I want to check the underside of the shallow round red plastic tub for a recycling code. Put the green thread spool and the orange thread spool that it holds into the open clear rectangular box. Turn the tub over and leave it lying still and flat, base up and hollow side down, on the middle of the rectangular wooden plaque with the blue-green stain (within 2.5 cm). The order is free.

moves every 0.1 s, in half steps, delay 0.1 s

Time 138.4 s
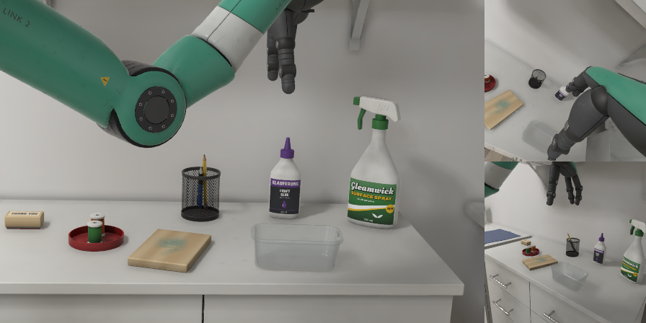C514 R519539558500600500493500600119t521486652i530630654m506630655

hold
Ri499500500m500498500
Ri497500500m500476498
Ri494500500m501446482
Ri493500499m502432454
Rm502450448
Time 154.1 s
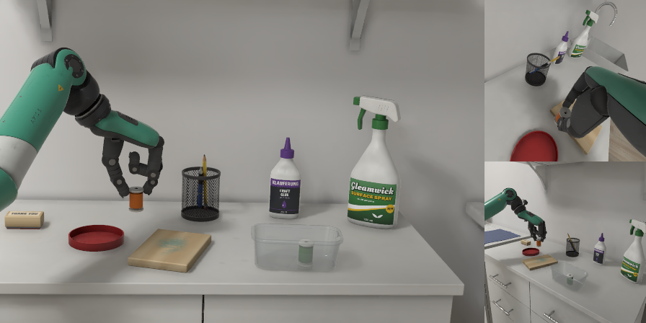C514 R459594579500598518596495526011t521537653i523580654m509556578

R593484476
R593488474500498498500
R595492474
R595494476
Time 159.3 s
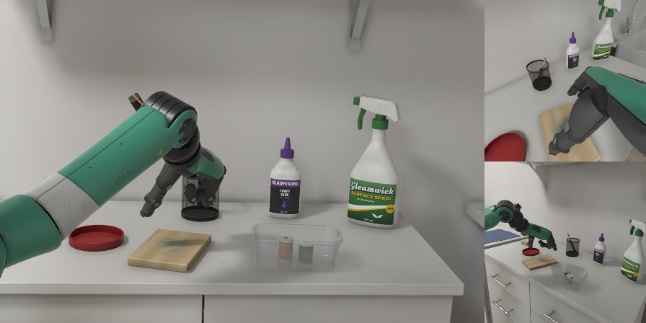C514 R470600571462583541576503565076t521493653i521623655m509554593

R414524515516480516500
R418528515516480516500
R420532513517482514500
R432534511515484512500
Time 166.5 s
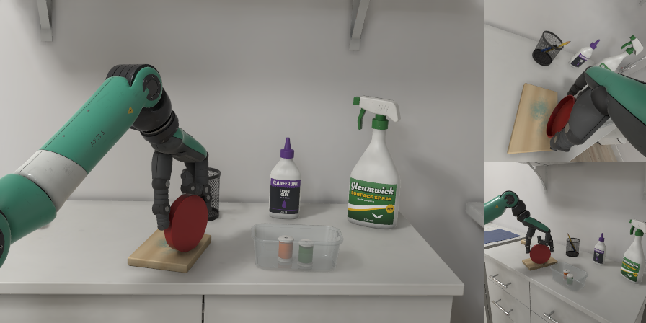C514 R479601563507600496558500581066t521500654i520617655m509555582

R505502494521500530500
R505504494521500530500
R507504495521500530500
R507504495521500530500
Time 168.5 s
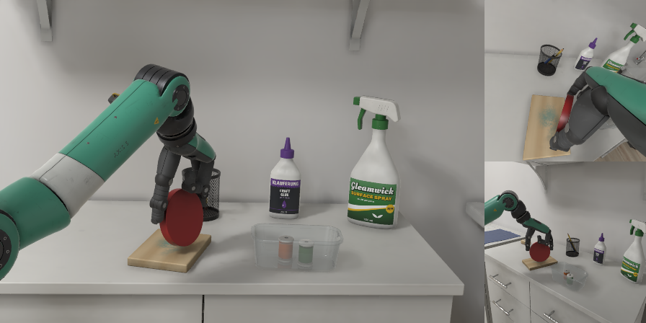C514 R476599565489599508558500581066t522500654i521617655m509555582

R483502512479500472500
R483506512481500472500
R483510512481500472500
R483512512479498472500
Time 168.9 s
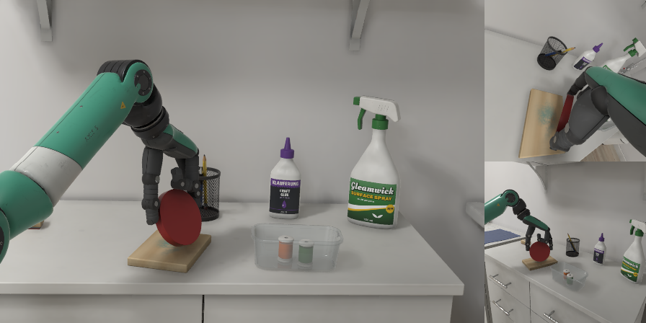C514 R473600566510599492559500581066t522500654i521617655m509555582

R485512512479498470500
R485514512479500470500
R485516512479500472500
R487518511479500472500
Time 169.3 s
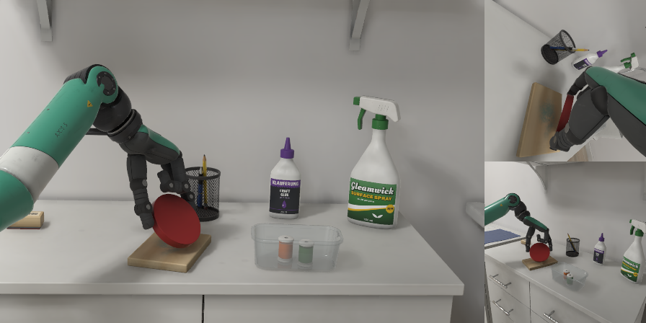C514 R471603569533592477558500581066t522500654i521617655m509555582

R487520509479500472500
R487522509479500472500
R487524509481500472500
R489526509481500472500
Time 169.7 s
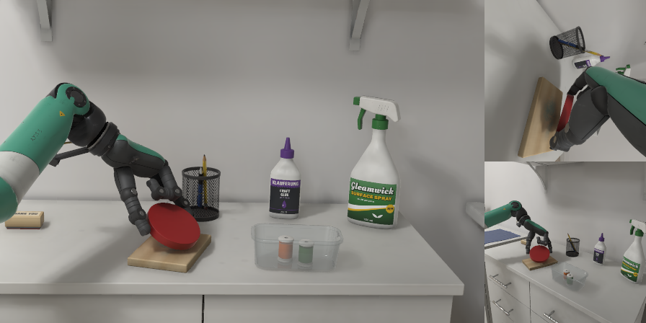C514 R468608570553575461559500581066t522500654i521617655m509555582

R491526507479498472500t499505500i501494501
R491528505479498474500
R492530503483500476500
R494526503488500481500
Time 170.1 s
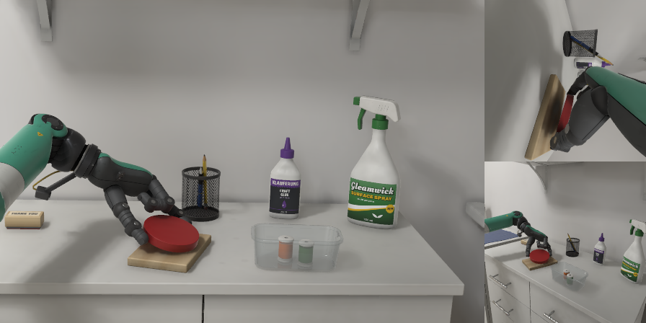C514 R467612571566558452558500581066t521500653i521617655m509555582

R496518504491500489500t500503500i500496500
R500510502496500496500t500501500i500499500
R500504500t500499500i500501500
R500502498i500502500
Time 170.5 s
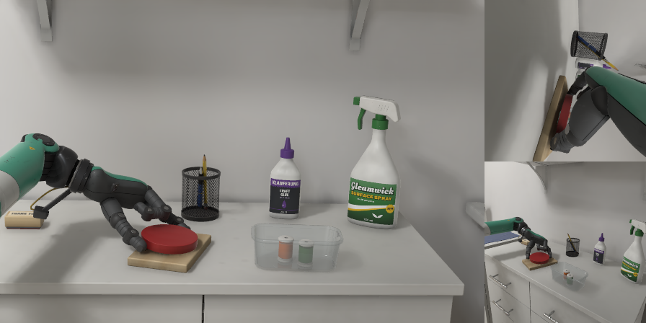C514 R467616571570550449559500581068t521499653i521618655m509555582

Rt500498500i500502500
Rt500498500i500502500
Rt500496500i500502500m500500502
Ri500502500m500499506
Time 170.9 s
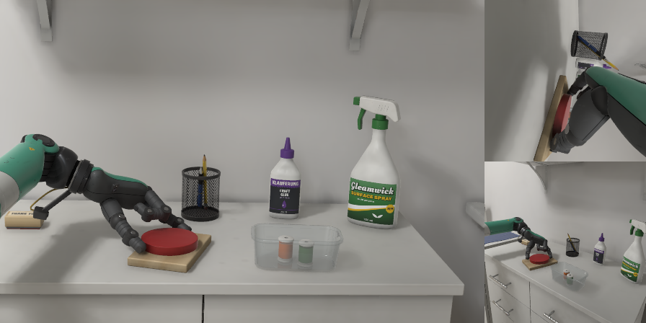C514 R467616571570550449559500581071t521496653i521620655m509555582

Rm500500507
R500498500t500499500i500501500m500500507
R498494502m500500505
R496486504
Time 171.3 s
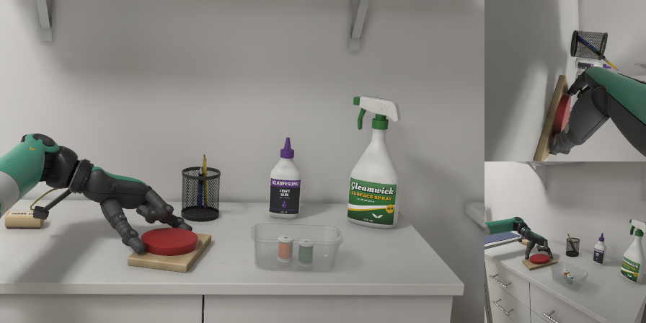C514 R467615571570550449559500581075t521494653i521622655m509554590

R489472505502500502500m500500502
R481458504504500504500
R476444499507500511500
R470434495512500517500
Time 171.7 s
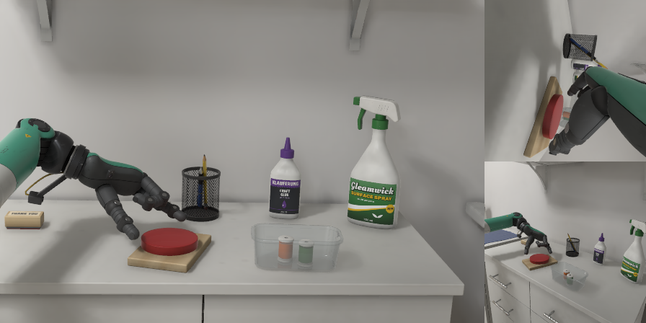C514 R464608572569553451558500581075t521493653i521622655m509554593

R469432491514500520500
R471436491514500520500
R479450494510502517500
R487468495505502511500
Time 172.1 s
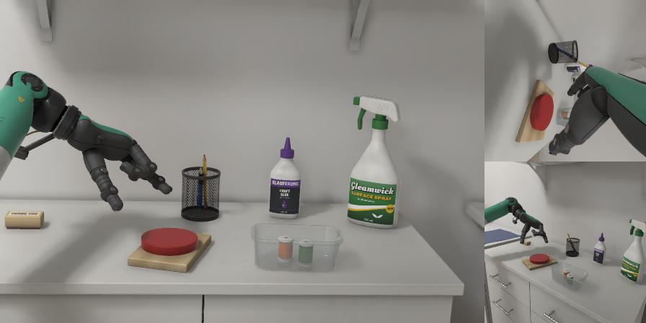C514 R457594570560568458558499582075t521493653i521622655m509554593

R494486497
hold
R500500502500500500500
hold
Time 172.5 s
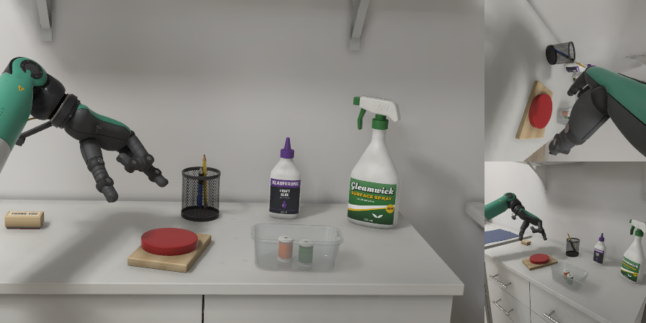C514 R456592570558570459558500581075t521493653i521622655m509554593

hold
hold
hold
hold
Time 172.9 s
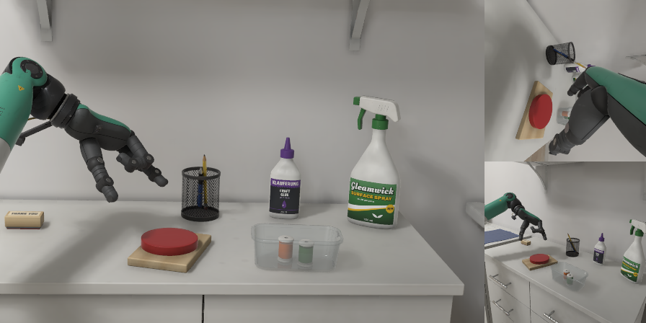C514 R455592570558571459558500581075t521493653i521622655m509554593

hold
hold
hold
hold
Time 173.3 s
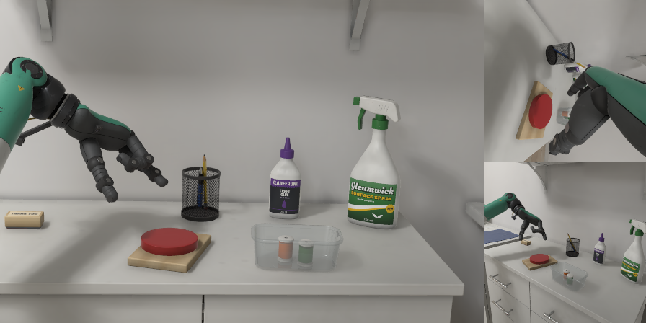C514 R455592570558571459558500581075t521493653i521622655m509554593

done
